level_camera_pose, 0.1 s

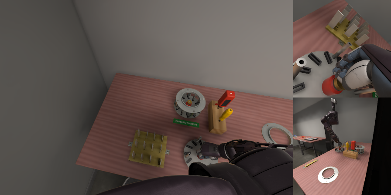R 281 728 131, -2 100 -2, -96 -1 29, 0, tips 21 42 99, 23 46 105, 7 50 105, -8 36 47, -19 35 43. Base. Head -14 56. Camera 797, 0 83 55, 100 0 0
R570682283498600498404499529000t500500500i500500500m500500500r500500500l500500500 B500500500 E500500

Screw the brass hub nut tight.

R574682284501600501404501529000t493488504i497504500m499502499r500499505l501498504
